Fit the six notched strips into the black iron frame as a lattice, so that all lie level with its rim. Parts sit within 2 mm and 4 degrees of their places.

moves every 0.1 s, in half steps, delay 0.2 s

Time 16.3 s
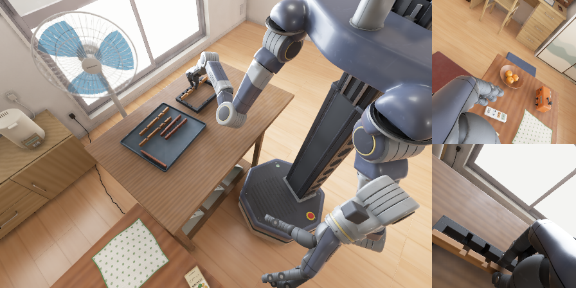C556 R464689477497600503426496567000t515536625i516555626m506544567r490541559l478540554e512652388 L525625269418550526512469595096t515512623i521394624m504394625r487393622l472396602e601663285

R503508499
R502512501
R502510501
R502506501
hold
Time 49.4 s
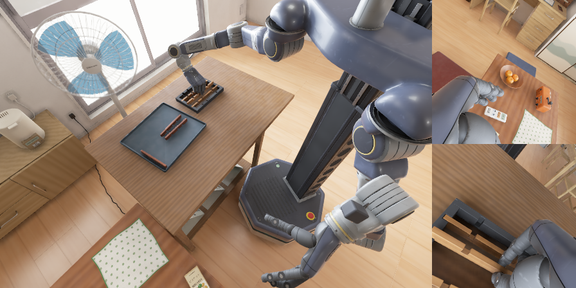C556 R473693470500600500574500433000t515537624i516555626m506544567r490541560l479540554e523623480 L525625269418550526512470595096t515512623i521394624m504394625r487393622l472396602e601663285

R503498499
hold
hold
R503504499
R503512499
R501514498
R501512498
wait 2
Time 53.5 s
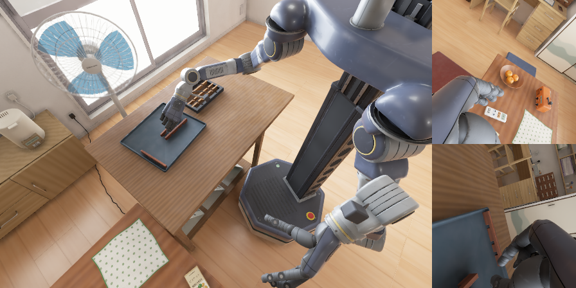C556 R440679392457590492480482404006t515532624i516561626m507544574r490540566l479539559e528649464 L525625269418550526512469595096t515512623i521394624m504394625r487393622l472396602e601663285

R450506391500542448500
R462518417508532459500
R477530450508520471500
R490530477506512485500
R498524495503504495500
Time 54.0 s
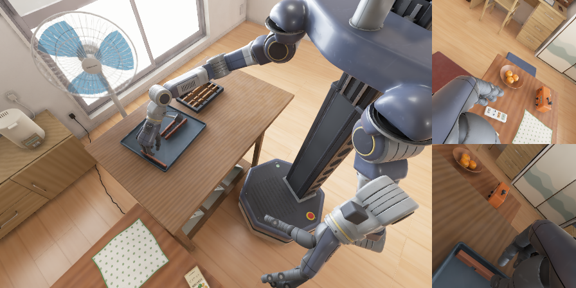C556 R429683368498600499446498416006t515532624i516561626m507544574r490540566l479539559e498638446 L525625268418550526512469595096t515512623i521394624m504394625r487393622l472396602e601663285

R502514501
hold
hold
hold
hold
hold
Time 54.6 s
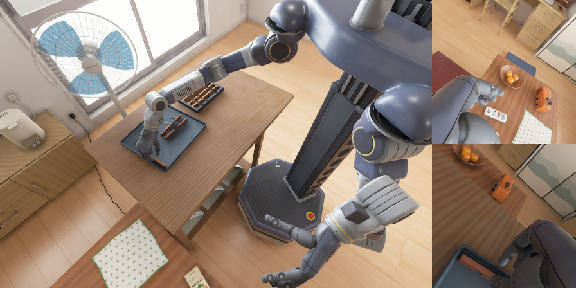C556 R429687367500600500444500417006t515532624i516561626m507544574r490540566l479539559e497639444 L525625269418550526512469595096t515512623i521394624m504394625r487393622l472396602e601663285

R501500503
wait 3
R502506501
R504518502
R504528502
R502532501e503506495
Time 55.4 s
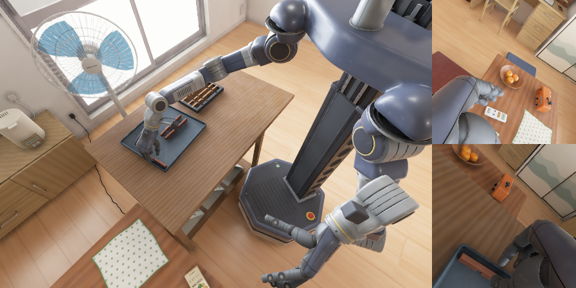C556 R429688367500600500444500417006t515532624i516561626m507544574r490540566l479539559e498640443 L525625269418550526512469595096t515512623i521394624m504394625r487393622l472396602e601663285

R501524498
R502512501
R502504501
hold
hold
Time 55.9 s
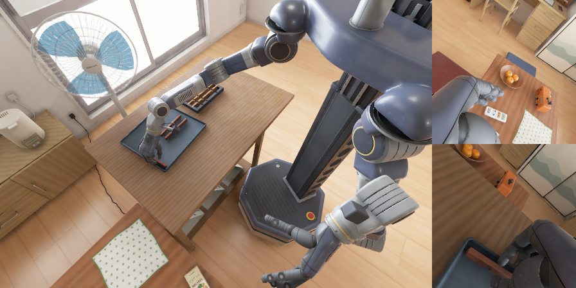C556 R429694367500600500444500417005t515532624i516561625m507544574r490540566l479539559e499641443 L525625269418550526512469595096t515512623i521394624m504394625r487393622l472396602e601663285

R502502501t500504500i500496500
R502504501t500505500
Ri501496500
Rt500505500i501495500
Rt500501500i500498500
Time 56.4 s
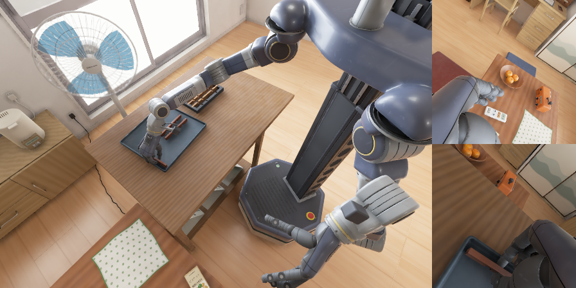C556 R429695367500600500444500417000t515536624i516557626m507544574r490540566l479539559e499641442 L525625269418550526512469595096t515512623i521394624m504394625r487393622l472396602e601663285

R502496501t500505498i500494498m500500498r500500499l500501499
R502484501i501494497m500500497r500500497l500500498
R502466501t500508498i501493498m500500497l501500497
R502448501m500500497r500500497l501500497
R502440501m500500497r500500497
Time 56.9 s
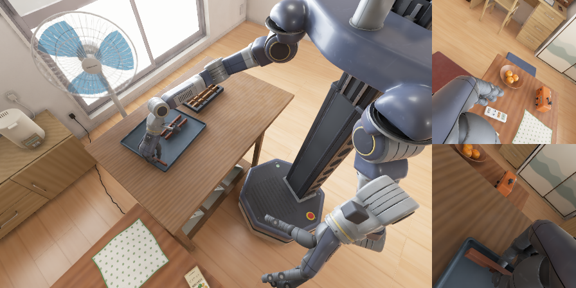C556 R429691367500600500444500417000t515537624i516556625m507544572r490540563l479539557e498640443 L525625269418550526512469595096t515512623i521394624m504394625r487393622l472396602e601663285

R502458501t501506499m500500497l500501498
Rm500500497r500501498
hold
hold
R503498506500506500500m500500499r499501499l500501499
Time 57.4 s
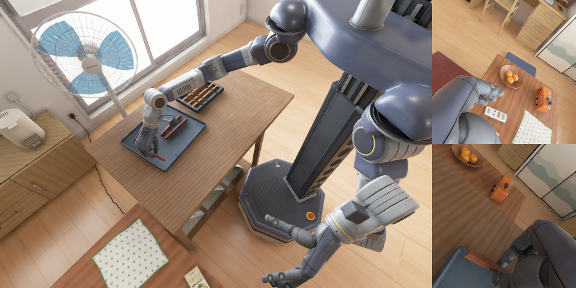C556 R429683368500600500444500417000t515537625i516556626m507544567r491541560l479540555e497638444 L525625269418550526512469595096t515512623i521394624m504394625r487393622l472396602e601663285

R509496518499514502500e510502519
R517498540499530502500
R526498563500548500500
R532498577500560500500
R536498584502568501500
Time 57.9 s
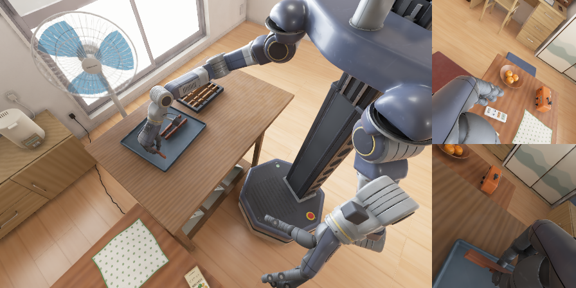C556 R432683376500600500427500432000t515537625i516556626m507544567r490541559l478541554e503641451 L525625269418550526512469594096t515512623i521394624m504394625r487393622l472396602e601663285

R536498586502570501500
R534498587502570501500e563538512
R535500588502570501500e556534504
R535500588502570501500e552532495
R535500588503570499500t502506498e544530489
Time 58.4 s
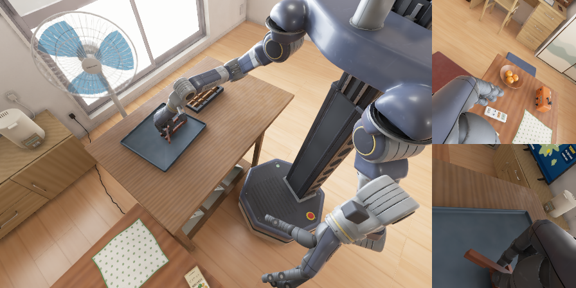C556 R442683400498600500400498492000t515537625i516556626m507544567r490541559l478541554e522652456 L525625269418550526512470595096t515512623i521394624m504394625r487393622l472396602e601663285

R535500588503570499500e536524487
R535500588503570499500e530520486
R535500588503570499500e523516485
R536500586503570499500e516514486
R535502588503570499500e510510489
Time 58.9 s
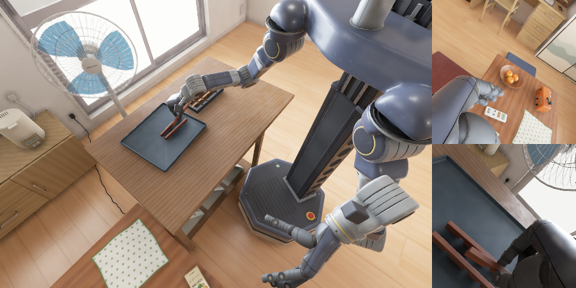C556 R451682424498600502417497556000t516537625i516556626m507544567r490541559l478541554e533659453 L525625269418550526512469595096t515512623i521394624m504394625r487393622l472396602e601663285

R535502588502570496500e505506491
R537500589502570496500e499502493
R535500588504570497500e495500497
R534500587503568499500e491498500
R527500570501554498500e490504488
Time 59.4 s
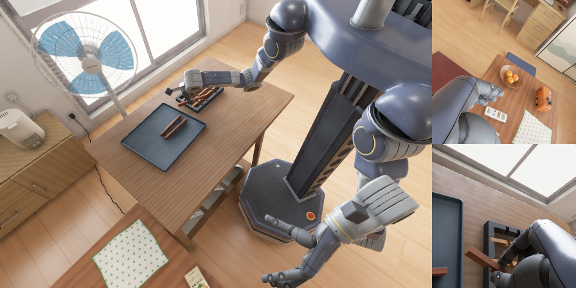C556 R461682448500600503470497595000t516537625i516556626m507544567r490541559l478541554e536661451 L525625269418550526512469595096t515512623i521394624m504394625r487393622l472396602e601663285

R519498550501540498500e492520451
R516500542501534498500e489526429
R521502542501534498500e487520433
R522500549503538499500e479512440
R523500555503544499500e470504449
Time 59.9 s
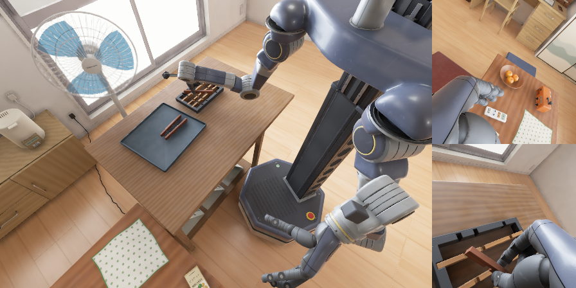C556 R467682464502600503512497599000t516537625i516556626m507544567r490541559l478541554e533666438 L525625269418550526512469595096t515512623i521394624m504394625r487393622l472396602e601663285

R526502558501548498500e463496458
R527502566501552498500e456488473
R529506571500556500500e451482486
R522516557500544500500e462486491
R516524535502528501500e481492497
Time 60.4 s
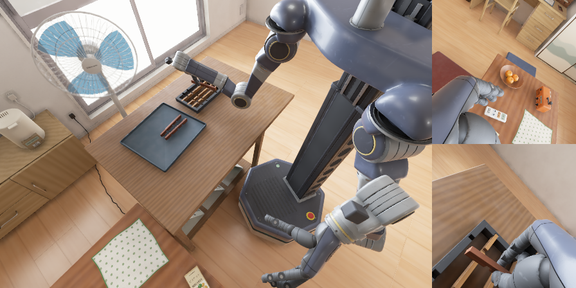C556 R474683481504600501557496582000t516537625i516556626m507544567r490541559l478541554e522664429 L525625269418550526512469595096t515512623i521394624m504394625r487393622l472396602e601663285

R510524516503514499500
R503520506
R502512501
hold
hold
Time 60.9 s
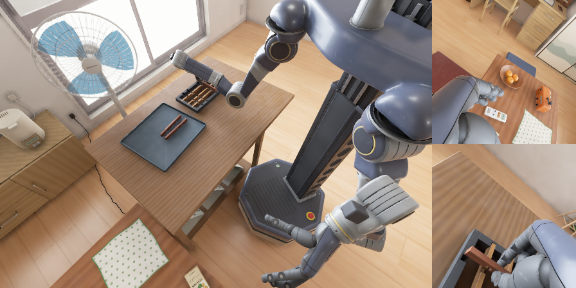C556 R476689486505600501567495574000t516537625i516556626m507544567r490541559l478541554e521663428 L525625269418550526512470595096t515512623i521394624m504394625r487393622l472396602e601663285

R500498500499500502500
hold
R502498501497498501500
R502500501494492503500
R504504502492492503500
R504508500
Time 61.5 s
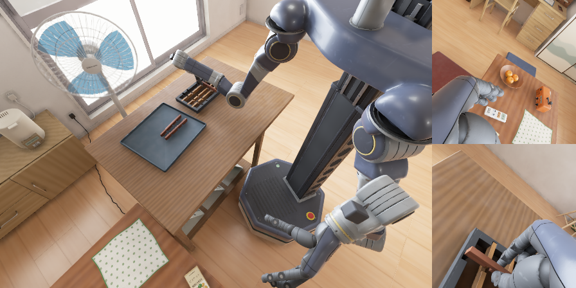C556 R476689485504600500566497575000t516537625i516556626m507544567r490541559l478541554e521663428 L525625269418550526512469595096t515512623i521394624m504394625r487393622l472396602e601663285

R503510499
R500510500
R502508501
hold
hold
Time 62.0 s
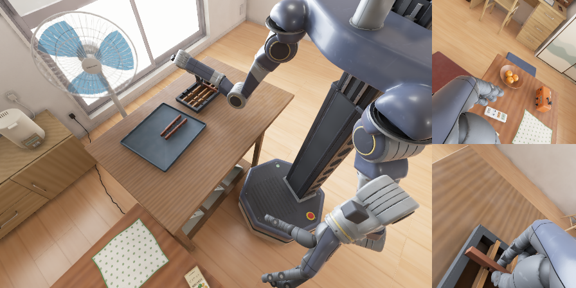C556 R476692485504600497564500577000t516537625i516556626m507544567r490541559l478541554e522664428 L525625269418550526512469595096t515512623i521394624m504394625r487393622l472396602e601663285

hold
R503506499
R503514499
R500516500499498502500
R500512500
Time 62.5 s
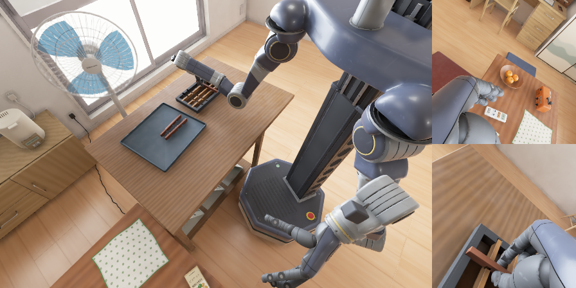C556 R476693485504600497564500577000t516537625i516556626m507544567r490541559l478541554e522664428 L525625269418550526512470595096t515512623i521394624m504394625r487393622l472396602e601663285

R502506501500500500500
hold
hold
Rt500503499i501496499
Rt500501500i500500501
Rt500499500i500502500
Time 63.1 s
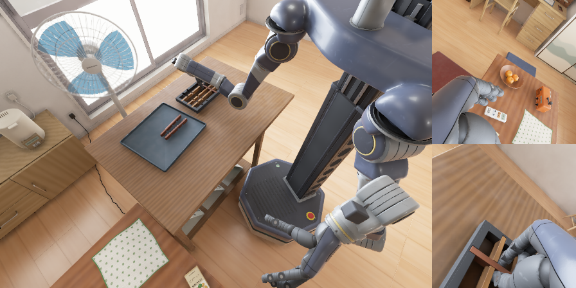C556 R476695485503600497563500577000t516537625i516556626m507544567r490541559l478541554e523664428 L525625269418550526512469595096t515512623i521394624m504394625r487393622l472396602e601663285

Rt500497500i499503499
Rt500496500i499503499
Rt500494500i499510500m500500502r500500502l500499501
Rt500496499i500506499m500499503l500498503
Ri500502499m500498504l500499504
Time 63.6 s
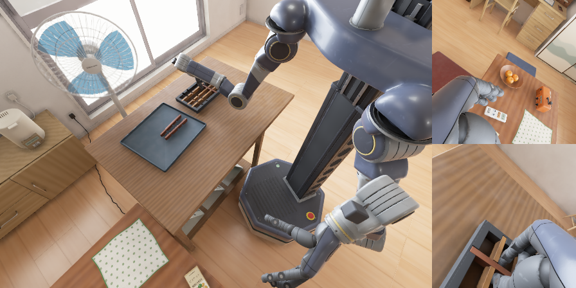C556 R476695485503600497563500577005t515533625i515561626m507544567r490541560l478541554e523664428 L525625269418550526512469595096t515512623i521394624m504394625r487393622l472396602e601663285

Rm500499504r500500502l501499504
Rr500500502
R503490499r500500502
R503474499t500500501m499501502r500500502l500500501
R501454498502500501500r500500502
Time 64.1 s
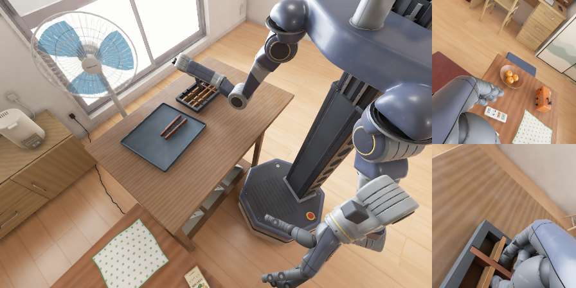C556 R476695485503600497563500577008t515530624i515563625m507542572r490541563l479539559e523664428 L525625269418550526512470595096t515512623i521394624m504394625r487393622l472396602e601663285

R501438498503498504500
R496440482508490511500r500499501
R487452455517476520500r500499501
R476470425525458526500m500500501
R466488397531442532500
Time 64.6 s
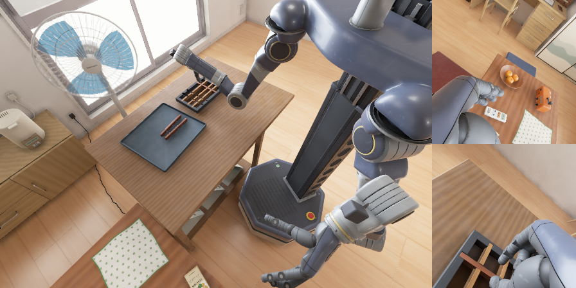C556 R474681481495600504556500583008t515530625i515563625m506543574r490540565l478539559e525665426 L525625269418550526512470595096t515512623i521394624m504394625r487393622l472396602e601663285

R458500381532434534500
R457502379526432532500
R454502380520432522500
R452502380515432506500
R448500383510432489500
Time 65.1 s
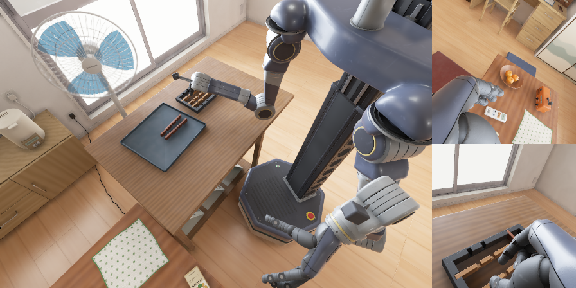C556 R461679450461591516500483599008t515530625i515563625m506543574r490540566l478539559e552672418 L526625268418550526512469595096t515512623i521394624m504394625r487393622l472396602e601663285

R445500384507432474500
R444500386506432463500
R444502390505434455500
R455510409503444459500
R470522437502460465500
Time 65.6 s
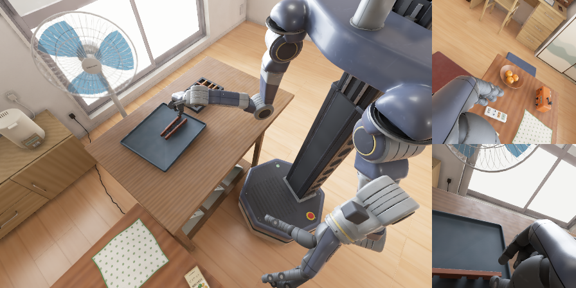C556 R446680417481598501436487576008t515530625i515563625m506543574r490540566l478539559e539670417 L525625268418550526512469595096t515512623i521394624m504394625r487393622l472396602e601663285

R483530467501478476500
R495528488498492490500
R500518500
hold
R501502503500500500500
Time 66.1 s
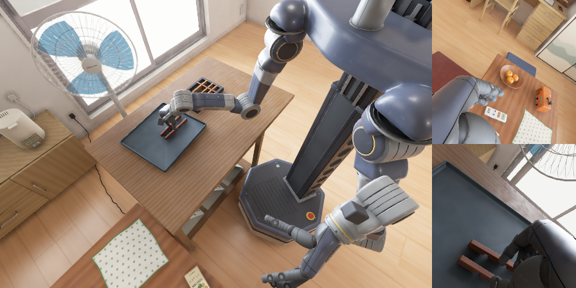C556 R442686407500600500421500561008t515530625i515563625m506543574r490540566l478539559e530668416 L525625268418550526512469595096t515512623i521394624m504394625r487393622l472396602e601663285

R502500501
hold
R502504501
R499514502500502500500
R499526502
R500534500
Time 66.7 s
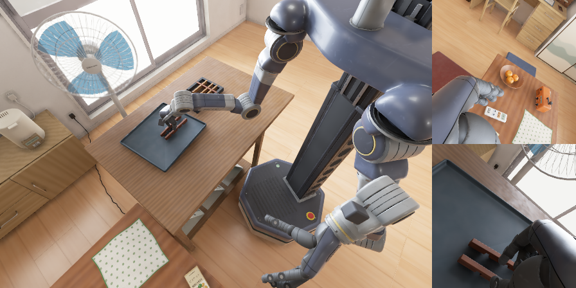C556 R442687407500600500421500561008t515530625i515563625m506543574r490540566l478539559e531668416 L525625268418550526512469595096t515512623i521394624m504394625r487393622l472396602e601663285

R502530501
R501518503
R501508503
hold
R502500501
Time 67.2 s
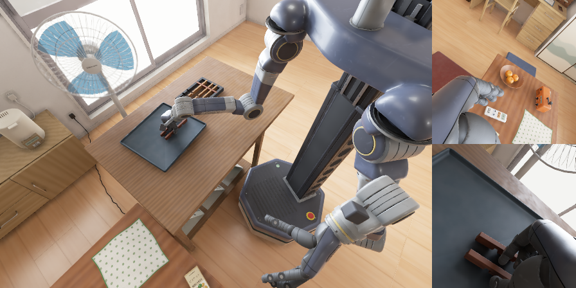C556 R441695407500600500422500562008t515530625i515563625m506543574r490540566l478539559e533669416 L525625268418550526512469595096t515512623i521394624m504394625r487393622l472396602e601663285

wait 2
Rt499506500i500495500
hold
Rt500506500i501495500
Rt500506500i500495500
Rt500506499i500495500
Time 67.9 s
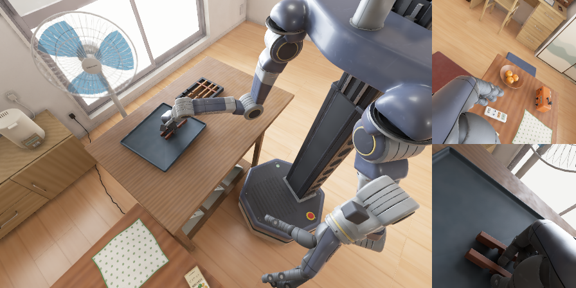C556 R442695407500600500422500562001t515535625i516559625m506543574r490540566l478539559e533669416 L525625268418550526512469595096t515512623i521394624m504394625r487393622l472396602e601663285

Rt500502499i500498499
Rt501506498i501494498m500500498r500500499l501500499
Ri501494497m500500497r500500497l501500497
R502490501t501508498i501494498
R502476501m500500497r500500497
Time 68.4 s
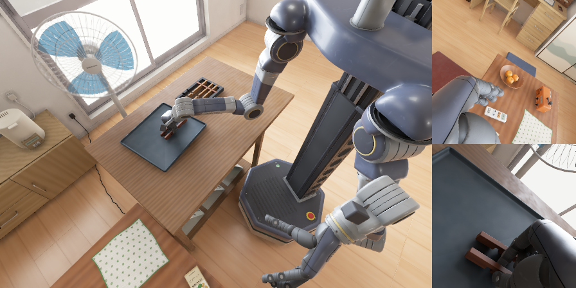C556 R442695407500600500422500562000t515537625i516557626m506543574r490540565l479539559e533669416 L525625268418550526512469595096t515512623i521394624m504394625r487393622l472396602e601663285

R502458501m500500497r500500497l500501498
R500442500m500500497e473492504
R500448500
R501474503m500500497r500501498l500501498
R502494501
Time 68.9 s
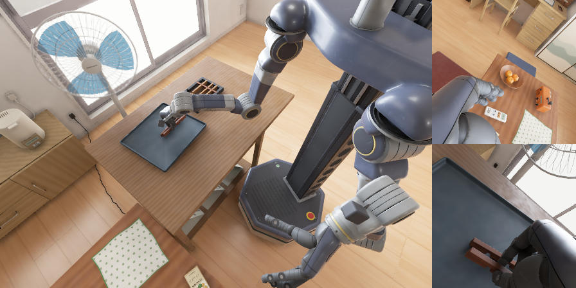C556 R441685407499600500422499562000t515538625i516557625m506544569r490540561l479540555e528668417 L525625268418550526512469595096t515512623i521394624m504394625r487393622l472396602e601663285

hold
hold
R503498508500504500500
R506498519500514500500
R512498538500532500500
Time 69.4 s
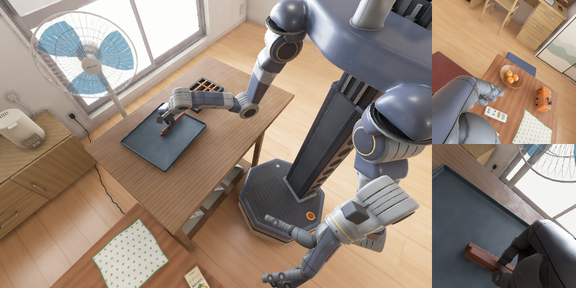C556 R442683408500600500422500563000t515538625i516557625m506544567r490541559l478541553e528667417 L525625268418550526512469595096t515512623i521394624m504394625r487393622l472396602e601663285

R518498557502546501500
R520496571502558501500
R521496581503566499500
R523498582503570499500
R525500583503570499500
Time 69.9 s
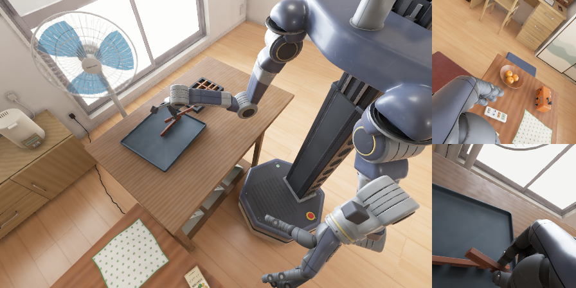C556 R446682424500600501459499591000t515538625i516557625m506544567r490541559l478541553e526667416 L525625268418550526512469595096t515512623i521394624m504394625r487393622l472396602e601663285

R524498584503568499500
R524498584503568499500
R522498583501570498500e460478491
R522500583501568498500e455472470
R523504577502564496500e452470471
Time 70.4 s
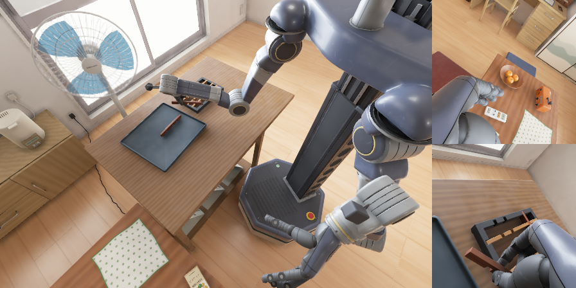C556 R453682447502600502525498597000t515538625i516557625m506544567r490541559l478541553e517662416 L525625269418550526512469595096t515512623i521394624m504394625r487393622l472396602e601663285

R521508567502558496500e452468484
R515516549501542498500e464474491
R509524531503524499500e481484493
R506524514503512499500e493494496
R503518504e499500497
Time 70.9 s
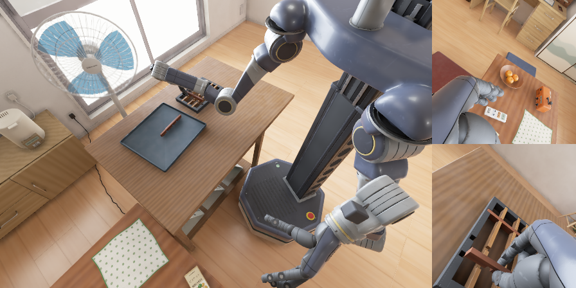C556 R458686463505600501566496575000t515538625i516557625m506544567r490541559l478541553e507655412 L525625269418550526512470595096t515512623i521394624m504394625r487393622l472396602e601663285

hold
hold
hold
R500502500501498498500
R500506500502496496500
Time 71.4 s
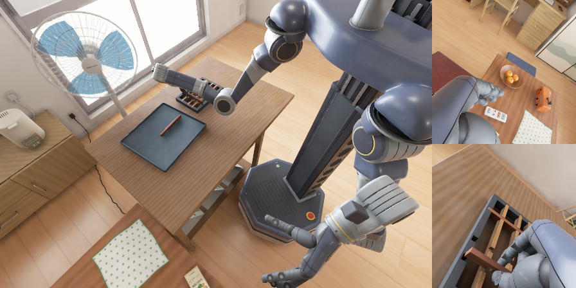C556 R458689463505600502567495574000t515538625i516557625m506544567r490541559l478541553e507655411 L525625269418550526512469595096t515512623i521394624m504394625r487393622l472396602e601663285

R500506500
R502508501
R503510499
R503510499
hold
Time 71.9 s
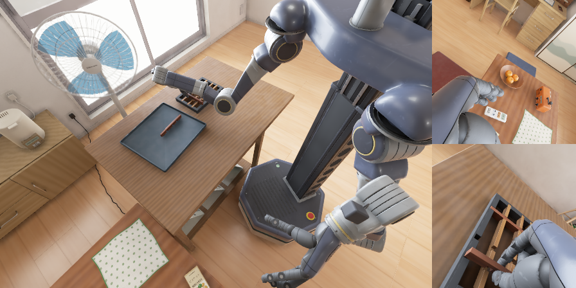C556 R458691463507600503566493575000t515538625i516557625m506544567r490541559l478541553e507656411 L525625269418550526512469595096t515512623i521394624m504394625r487393622l472396602e601663285

hold
hold
R502500501500502500500
R504502500
hold
R503502499
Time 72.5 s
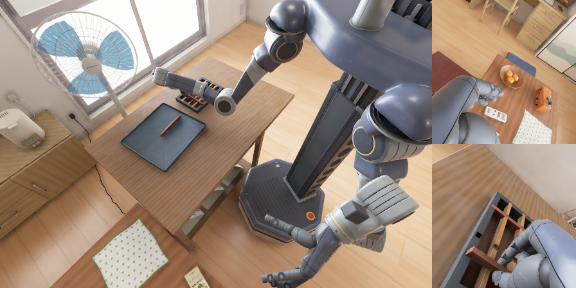C556 R458692463507600503567493574000t515538625i516557625m506544567r490541559l478541553e507656411 L525625269418550526512469595096t515512623i521394624m504394625r487393622l472396602e601663285

R502502501
R504502502500502500500
R502504501
R502506501500500500500
hold
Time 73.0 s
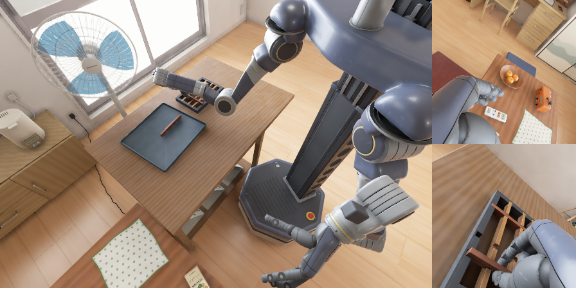C556 R458693463507600503567493574000t515538625i516557625m506544567r490541559l478541553e507656411 L525625269418550526512469595096t515512623i521394624m504394625r487393622l472396602e601663285

R502500501
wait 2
R502506501
R502510501
R502506501
R502502501
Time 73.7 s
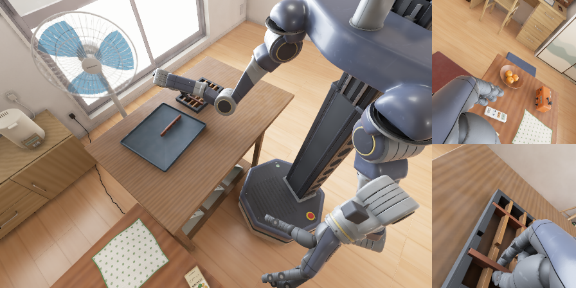C556 R458695463507600503567493574000t515538625i516557625m506544567r490541559l478541553e508656412 L525625269418550526512469595096t515512623i521394624m504394625r487393622l472396602e601663285

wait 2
Rt500505499i501496499r500501500
Rt500502500i500499500r500501500
Rt500499500i500501500r500499500
Rt500498500i499502500r500499500
Rt500497500i499503500
Rt500496500i499505500
Rt500494499m500500502r500500502l500500502
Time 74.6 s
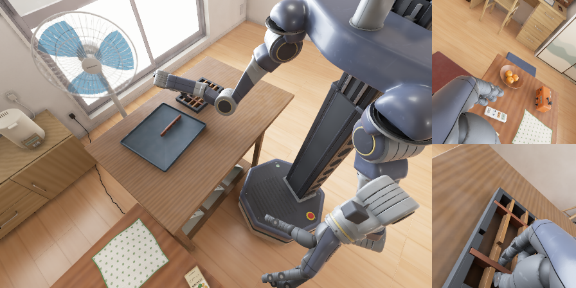C556 R458695463507600503567493574001t515535625i516559626m506544567r490541559l478541553e508656412 L525625269418550526512469595096t515512623i521394624m504394625r487393622l472396602e601663285

Rt501496499m500498504r500500504l500500503
Rm500498504
Rm500499503r500500504
R500496500m500500502r500500502l500500502
R500484500r500500502
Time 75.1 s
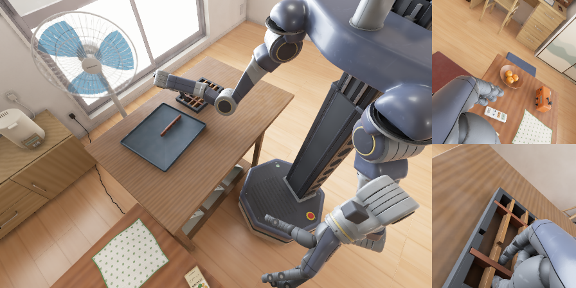C556 R458695463507600503567493574007t515531624i515563626m506542571r490541563l478541556e508656412 L525625269418550526512469595096t515512623i521394624m504394625r487393622l472396602e601663285

R502468501m500501502r500500502
R502452501l500499501
R502442496501496503500e490490479
R497444485506486514500m500501501e507498456
R493454469512474524500m500501501l501499501e534514443
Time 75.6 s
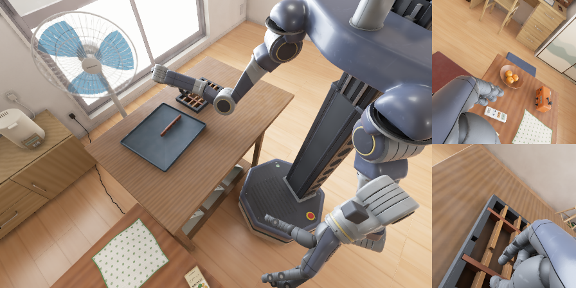C556 R458685463506600503566494575008t515531624i515563626m506543573r490540566l478540558e506655410 L525625269418550526512470595096t515512623i521394624m504394625r487393622l472396602e601663285

R490474454517458532500e571538449
R485492443522446536500
R479500435525438538500
R477502432525434535500
R475502431523436525500
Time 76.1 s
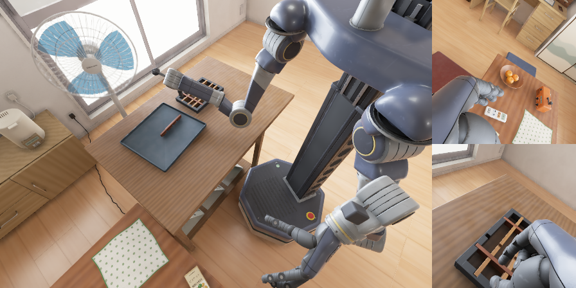C556 R452679450472595516530493595008t515531624i515563626m506544574r490540566l479539559e528666401 L525625268418550526512469594096t515512623i521394624m504394625r487393622l472396602e601663285

R472502432520436513500
R470500433518436496500
R469500434516436481500
R467498433511436470500
R466498435509436462500
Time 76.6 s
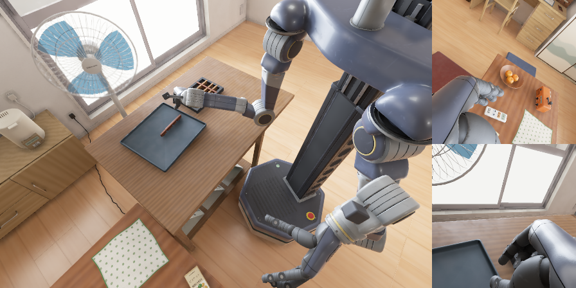C556 R443679430459591509469477592008t515531624i515563626m506544574r490540566l479539559e545671408 L525625268418550526512469595096t515512623i521394624m504394625r487393622l472396602e601663285

R466502440509438457500
R468508445506442458500
R478518459502458465500
R487528477500476473500
R496528491498488486500
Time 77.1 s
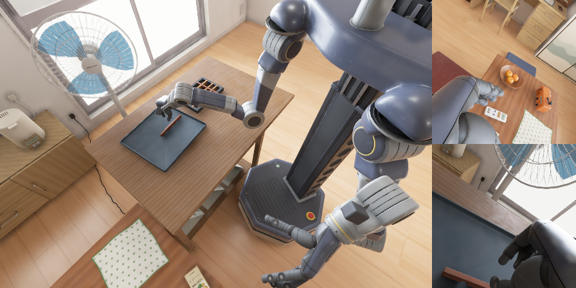C556 R435682414493600501421494561008t515531624i515563626m506544574r490540566l479539559e531667402 L525625268418550526512469594096t515512623i521394624m504394625r487393622l472396602e601663285

R501520498
R503512504500500500500
hold
hold
R502498501
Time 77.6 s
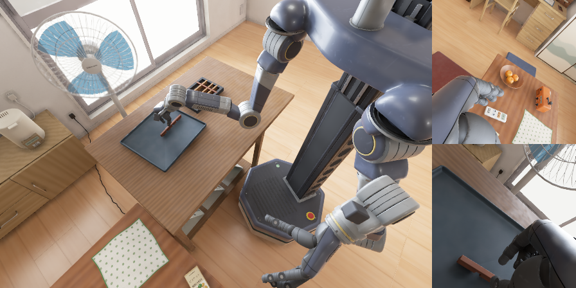C556 R435687413500600500417500556008t515531624i515563626m506544574r490540566l479539559e529666402 L525625268418550526512469595096t515512623i521394624m504394625r487393622l472396602e601663285

R502500501
R500510500
R501520498
R502528501
R502532501
R502526501
